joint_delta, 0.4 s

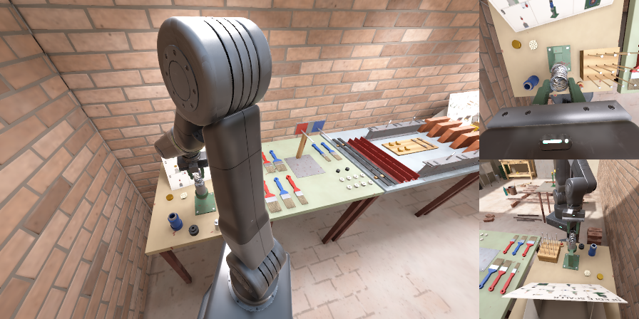R joints -56 20 105 -6 48 35, 349 287 258, 13 7 -99, 42 -91 0, 37. Torso joints 487. Base. Camera -87 17 768, 74 14 -66, 19 -98 0

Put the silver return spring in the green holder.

R513524470528538469494 B500500500
